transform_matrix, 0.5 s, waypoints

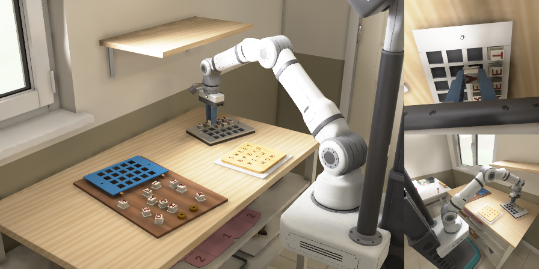R 686 -231 63, 0 0 -100, 94 -34 0, 22. Base. Camera -370 1370 834, 52 -76 -40, -82 -57 0
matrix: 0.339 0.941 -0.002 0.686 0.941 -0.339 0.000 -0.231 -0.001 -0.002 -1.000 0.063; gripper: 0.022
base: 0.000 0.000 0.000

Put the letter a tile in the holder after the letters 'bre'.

matrix: 0.339 0.941 0.003 0.693 0.941 -0.339 -0.004 -0.241 -0.003 0.004 -1.000 0.059; gripper: 0.000
